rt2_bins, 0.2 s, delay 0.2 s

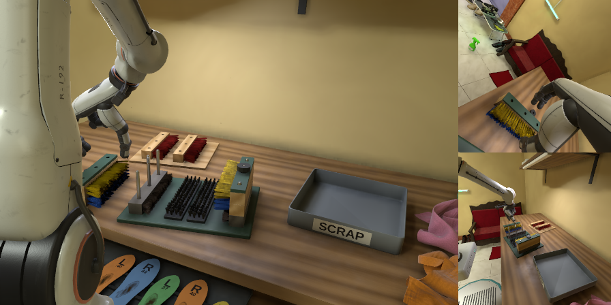R 509 303 117, 26 7 -96, -24 97 0, 85, tips 22 13 176, 34 119 178, 9 119 178, -14 57 89, -31 56 82. Base. Camera -147 -295 461, 86 35 -38, 39 -92 4

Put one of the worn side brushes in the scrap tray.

0 131 96 136 128 128 128 97 128 128 128 128 128 128 128 128 128 128 128 129 128 128 128 128 128 128
